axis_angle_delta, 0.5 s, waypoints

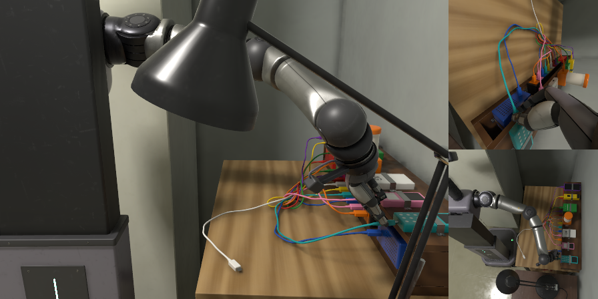R -238 -610 104, -30 -54 -78, 95 -9 -30, 0, tips 14 34 104, 14 48 106, 6 38 53, -9 36 47. Base. Camera -808 -350 392, 96 1 -28, 0 -100 -1

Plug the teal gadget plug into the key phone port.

position: -0.4 -0.7 0.0; rotation: -0.06 -1.00 0.03 16.7; thumb: 0.4 3.6 -2.3; index: 0.7 -3.6 -2.4; middle: 0.0 0.0 0.0; ring: 0.0 0.0 0.0
base: 0.0 0.0 0.0
